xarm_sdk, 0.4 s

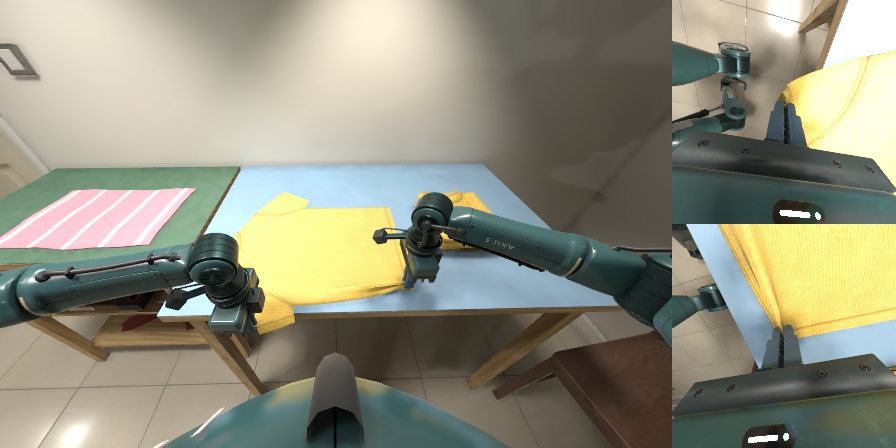R 444 -174 151, 0 1 -100, 100 1 0, 4. L 338 176 152, 0 0 -100, 100 1 0, 3. Base. Head 0 41. Camera 113 0 625, 75 0 -66, 0 -100 0
right.set_servo_cartesian([444.0, -174.3, 151.2, -179.9, -0.4, 90.6])
right.set_gripper_position(28)
left.set_servo_cartesian([337.7, 176.2, 152.1, 179.8, -0.1, 90.5])
left.set_gripper_position(26)
base.move(0.0, 0.0, 0.0)
head.move(-0.1, 41.3)

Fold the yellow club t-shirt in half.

right.set_servo_cartesian([429.2, -175.2, 150.2, -179.7, -0.3, 90.6])
right.set_gripper_position(7)
left.set_servo_cartesian([323.0, 176.2, 151.9, 179.9, -0.1, 90.5])
left.set_gripper_position(2)
base.move(0.0, -0.1, 0.0)
